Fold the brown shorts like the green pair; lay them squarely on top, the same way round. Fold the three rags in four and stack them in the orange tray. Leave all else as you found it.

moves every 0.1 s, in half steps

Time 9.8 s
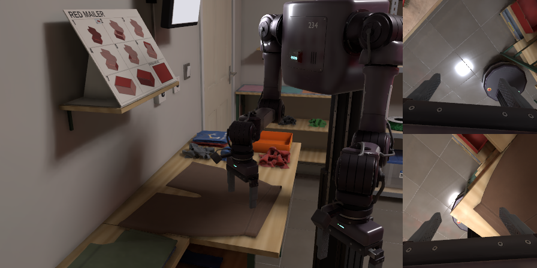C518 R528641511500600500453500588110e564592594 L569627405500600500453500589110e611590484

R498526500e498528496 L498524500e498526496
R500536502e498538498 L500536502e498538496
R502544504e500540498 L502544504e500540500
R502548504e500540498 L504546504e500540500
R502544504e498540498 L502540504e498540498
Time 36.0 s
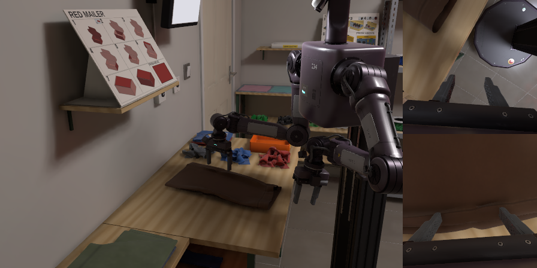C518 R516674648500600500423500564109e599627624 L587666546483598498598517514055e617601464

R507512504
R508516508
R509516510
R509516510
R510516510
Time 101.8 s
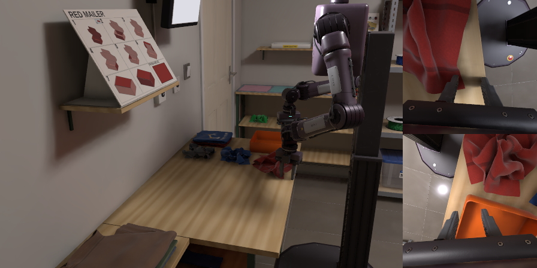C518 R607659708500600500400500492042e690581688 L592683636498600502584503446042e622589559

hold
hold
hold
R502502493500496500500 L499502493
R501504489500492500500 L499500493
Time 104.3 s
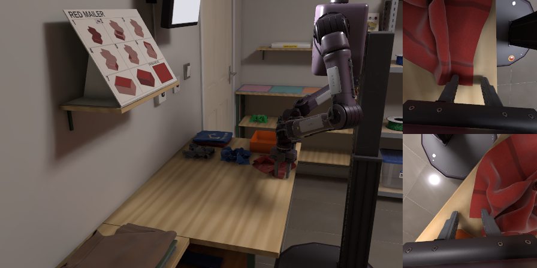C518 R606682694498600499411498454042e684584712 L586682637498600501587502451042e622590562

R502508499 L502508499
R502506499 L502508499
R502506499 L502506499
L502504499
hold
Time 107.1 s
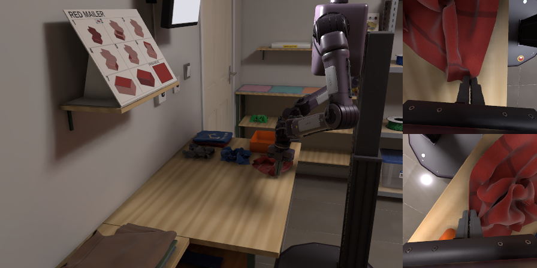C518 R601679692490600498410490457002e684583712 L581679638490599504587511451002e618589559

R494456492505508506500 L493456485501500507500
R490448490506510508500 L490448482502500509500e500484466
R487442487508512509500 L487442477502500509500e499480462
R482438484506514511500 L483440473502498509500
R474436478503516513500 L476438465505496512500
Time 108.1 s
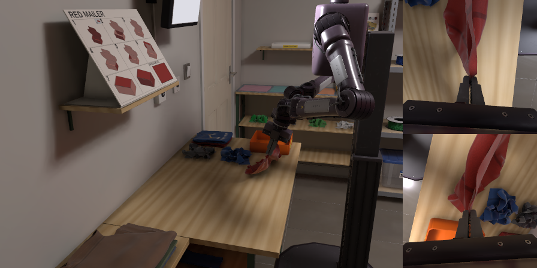C518 R585646679469595509406471483002e668581732 L566646619470595510584532457002e619573535

R455440462497516513500 L456440456506496513500
R455440464499516514500 L456438459506496513500e543472483
R456438469497516515500 L454438463506496513500e554486499
R454438473496516514500 L452438467505496512500e560502516
R454438473496514514500e401480496 L450436468503496513500e560516538
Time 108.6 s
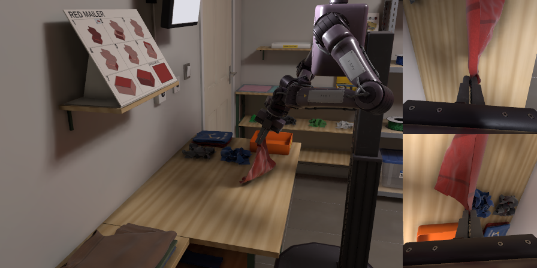C518 R573631671459590512409459497002e635579740 L554631610460590513582542461002e632568533

R451438475496514514500 L449436470503498513500e557534559
R452442480497514513500 L449442472505498512500
R455446483497512513500 L451446475505498512500
R459452485497512513500 L457452479503496510500
R464458488498510510500 L462458482504498507500
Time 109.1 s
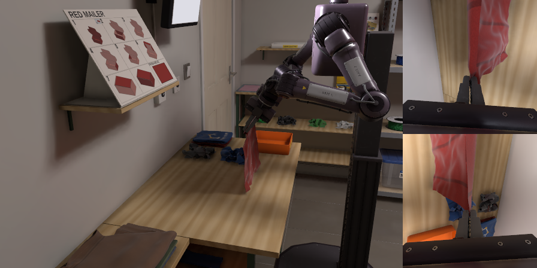C518 R560615665450585515415448510002e615573737 L540615602449585516577553465002e640579550

R470466491499508508500 L467464486502498506500
R476470494498508507500 L473470489501498504500
R482476497499506506500 L480476491501498504500
R486484499501504504500 L488484495e470506491
L495490497e477502485
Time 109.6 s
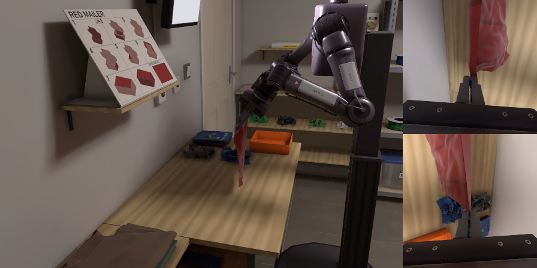C518 R552607662445582517419443516002e608570734 L533607599446582517575557467002e631586556

R501498502 L499496498498500501500e489500493
R504500502500500500500
R504500505
hold
hold
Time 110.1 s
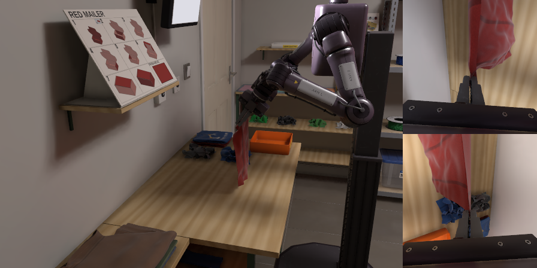C518 R552607662445582517419443516002e608570734 L533607599445582517575557467002e630586555

hold
hold
hold
hold
hold
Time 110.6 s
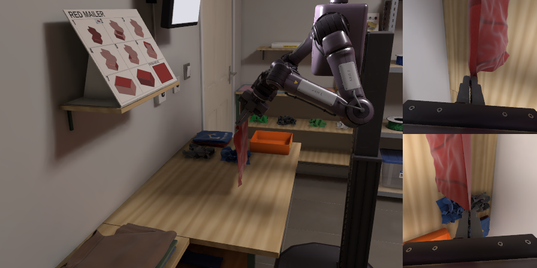C518 R552607662445582517419443516002e608570734 L533607599445582517575557467002e630586555

hold
hold
hold
hold
hold
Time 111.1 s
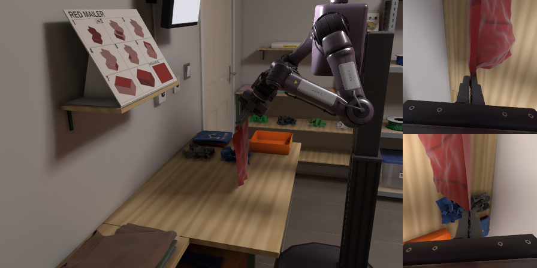C518 R552607662445582517419443516002e608570734 L533607599445582517575557467002e630586555

hold
hold
hold
hold
hold
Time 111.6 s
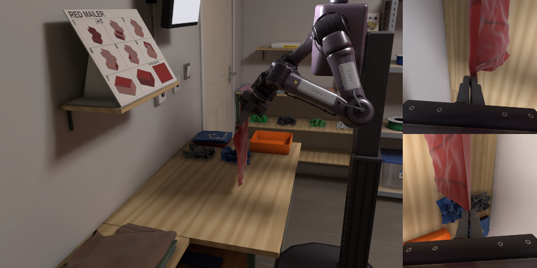C518 R552607662445582517419443516002e608570734 L533607599445582517575557467002e630586555

hold
hold
hold
hold
hold
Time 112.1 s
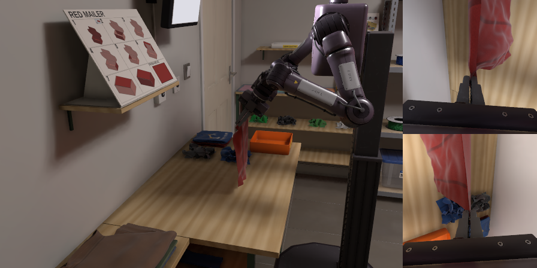C518 R552607662445582517419443516002e608570734 L533607599445582517575557467002e630586555

hold
hold
hold
hold
hold
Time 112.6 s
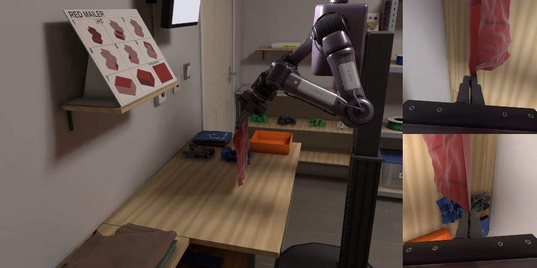C518 R552607662445582517419443516002e608570734 L533607599445582517575557467002e630586555

hold
hold
R503500503 L501500502
R497500505 L495498504e482500491
R488498507 L485496504e466498481
R476498509500502500500 L475496508500500500500e449494472
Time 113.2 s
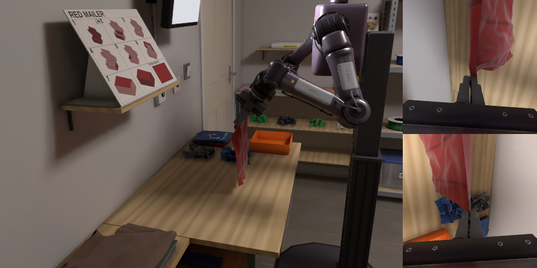C518 R550607663445582517419443516002e609571733 L530607600445582517575557468002e626585554

R468498511 L468496511e436492467
R459496513 L458496512500498500500e425488466
R452496514498502501500 L452494514e419484471
R446496516 L447494518503498500500e415478472
R441496520 L443496519e415472472
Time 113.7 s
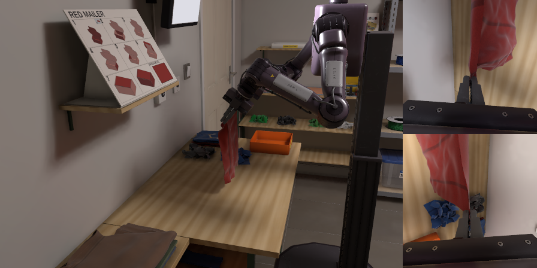C518 R536606666446582517420443518002e612578727 L516606604445582517576557470002e606582546

R440496521500502503500 L441496520e417466475
R440498521 L440496521500498500500e421462483
R434500524 L434500521e426470499
R431502526 L430502522
R435504525 L433502522
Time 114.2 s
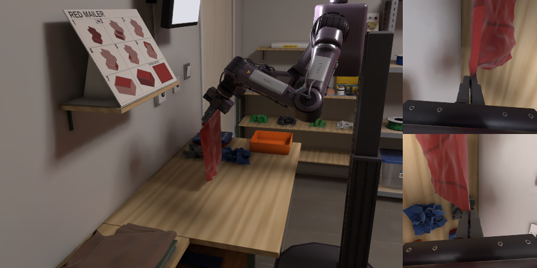C518 R519606671445582517420443519002e614584714 L499606609445582517577557470002e586575545

R444506523 L444504520
R473510514 L472508510
R507516502 L506516501
R539528494500500500500 L538526489
R559538487 L558536483
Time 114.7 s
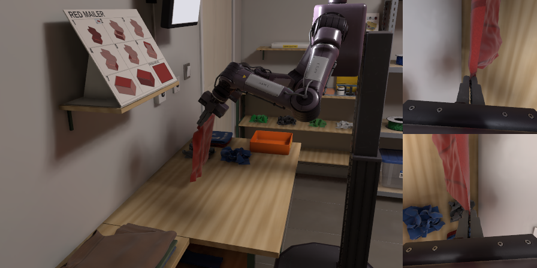C518 R516611672445582517420443519002e616586709 L496611610445582517577557470002e584575545

R564542483 L563542482
R560544484 L558544483500500500500
R551544486499502498500e522508505 L553544485
R548544486499502496500 L550544485500500497500e542486473
R549542488 L548542486499500496500e543494483
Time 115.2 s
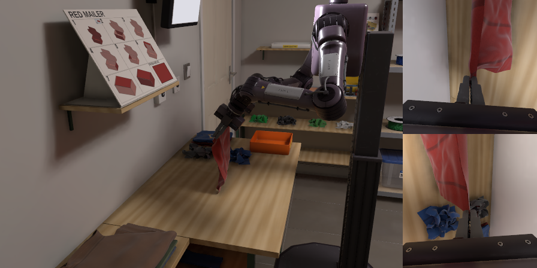C518 R531624668447583517419444520002e623588714 L511624605447583517577556470002e599570534

R549542488500500497500 L548542486e540490482
R549544488 L549542488499500498500
R549544488497500497500 L551544486499500498500
R549544488 L548544486499500498500
R548542486499500496500 L548542486497500497500
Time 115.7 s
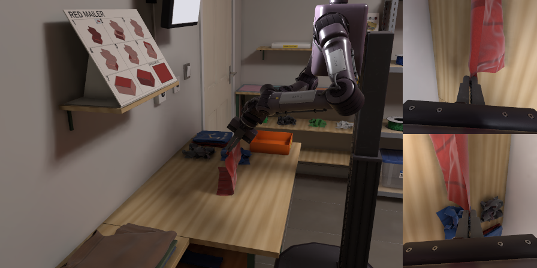C518 R542635664448584516418446521002e630590716 L523635602448584516578554469002e608565528

R549542488501500494500 L548542486498500494500
R549544488499500493500 L550544485499498493500
R549544488496500493500 L550542485498498491500
R551542486495500491500 L551542486496500493500
R549540488497500490500 L548540486496500493500
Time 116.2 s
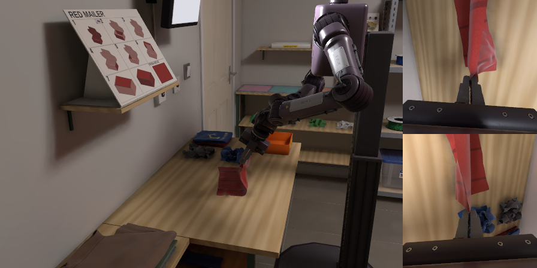C518 R556647660455588514415453521002e638592714 L536647597454588514582548469002e612562525

R546538490498500491500 L545538486496500493500
R541534490498500494500e530506483 L542534488498500491500
R539530491498502494500 L538530489498500491500
R535526492498502494500 L534528490498500494500
R530524493499500493500 L530524493496500495500
